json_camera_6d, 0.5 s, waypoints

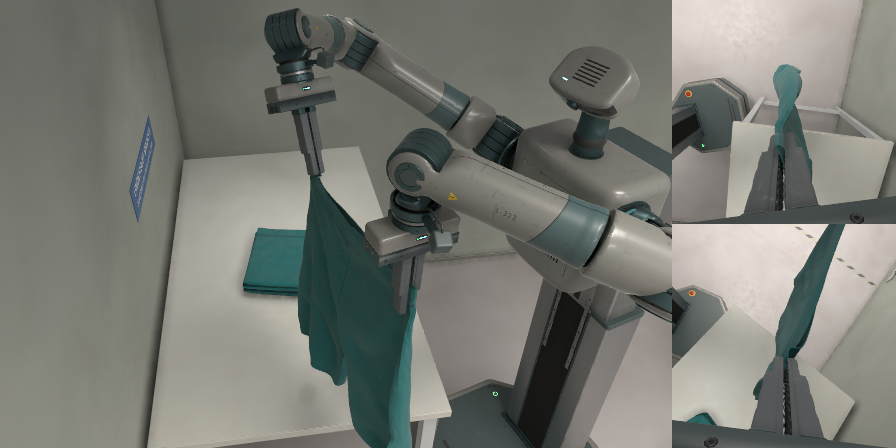R -40 -109 1134, 19 95 24, -78 29 -55, 3. L 106 122 906, -1 78 63, -91 26 -32, 4. Base. Camera 2007, -1 -80 -60
{"right": {"position": [-0.040, -0.109, 1.134], "rotation": [0.594, 0.082, -0.800, -0.782, 0.292, -0.551], "gripper": 0.003}, "left": {"position": [0.106, 0.122, 0.906], "rotation": [0.413, 0.576, -0.705, -0.911, 0.255, -0.325], "gripper": 0.004}, "base": [0.000, 0.000, 0.000]}

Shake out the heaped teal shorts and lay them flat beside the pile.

{"right": {"position": [-0.038, -0.113, 1.136], "rotation": [0.594, 0.086, -0.800, -0.783, 0.291, -0.550], "gripper": 0.003}, "left": {"position": [0.109, 0.119, 0.906], "rotation": [0.414, 0.575, -0.706, -0.910, 0.254, -0.327], "gripper": 0.004}, "base": [0.026, 0.011, 0.032]}
